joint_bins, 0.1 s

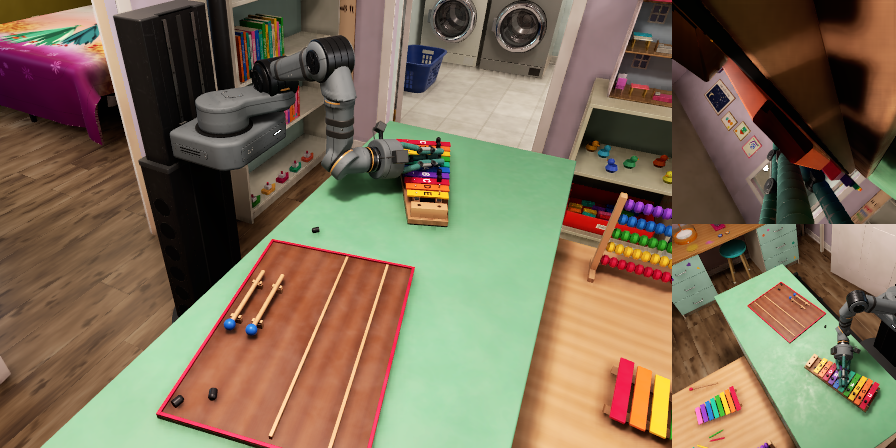R joints -57 86 59 118 70 96 -116, 597 216 64, 60 78 -17, -10 -13 -99, 15. Torso joints 697. Base. Camera 877 -945 665, -36 73 -58, 89 46 2

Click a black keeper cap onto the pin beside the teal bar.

128 128 128 128 128 127 129 16 128 128 128 128
